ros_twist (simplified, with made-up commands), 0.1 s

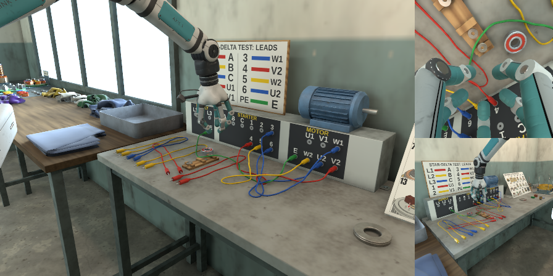R 734 223 124, 16 5 -99, 93 31 17, 44, tips 0 -30 146, 29 -9 147, 17 24 147, -18 24 147, -28 -9 146. Camera 290 -667 403, 40 86 -31, 91 -42 -1

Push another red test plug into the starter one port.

twist: {linear: {x: -0.046, y: 0.050, z: -0.034}, angular: {x: 0.06, y: 0.11, z: -0.17}}
gripper: {position: 0.040}
thumb: {thumb_x: 0.000, thumb_y: 0.021, thumb_z: 0.000}
index: {index_x: -0.032, index_y: 0.009, index_z: -0.002}
middle: {middle_x: -0.028, middle_y: -0.035, middle_z: 0.004}
ring: {ring_x: 0.025, ring_y: -0.023, ring_z: -0.002}
little: {little_x: 0.021, little_y: 0.010, little_z: 0.000}
